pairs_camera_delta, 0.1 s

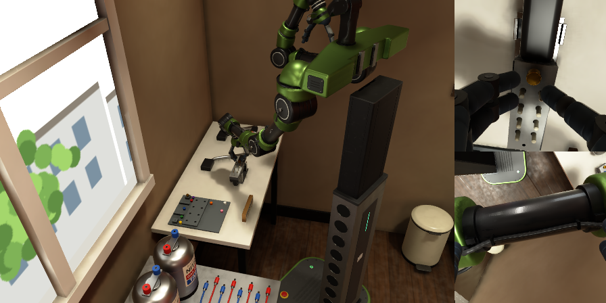R 405 -481 1748, 5 82 57, -71 -37 60, 126, tips 0 -75 146, 12 74 147, -12 74 147. L 63 38 2177, -1 81 59, 97 16 -20, 19, tips 0 19 145, 12 -18 147, -12 -18 147. Base. Camera 2261, -5 -82 -58

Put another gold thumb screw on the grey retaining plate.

R: position x=+0 y=+0 z=+0 rotation rx=+0.1 ry=+0.0 rz=+0.0 | L: position x=-27 y=+5 z=-17 rotation rx=-0.6 ry=-8.6 rz=-6.1 thumb thumb_x=+0 thumb_y=+0 thumb_z=+0 index index_x=+0 index_y=+0 index_z=+0 middle middle_x=+0 middle_y=+0 middle_z=+0 | base forward=+0 left=+0 turn_left=+0.0
